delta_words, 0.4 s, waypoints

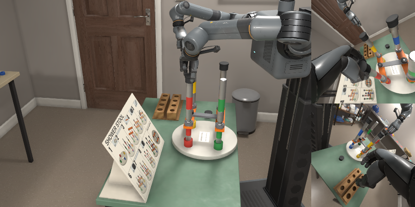R 142 578 1756, -1 100 0, 15 0 -99, 49, tips 16 14 123, 27 79 124, 6 80 125, -13 40 66. L 135 537 1272, 0 100 1, 18 1 -98, 30, tips 16 -23 123, 26 -70 125, 6 -71 124, -14 -43 56. Base. Camera 916, -1 46 89, 100 3 0

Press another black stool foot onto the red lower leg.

R left 1 down 1 tipaway 0t500500500i500501500m500500500r500500500 L down 17 near 1 tipright 1 close 15t504467488i499518495m500516495r500500500 B500500500
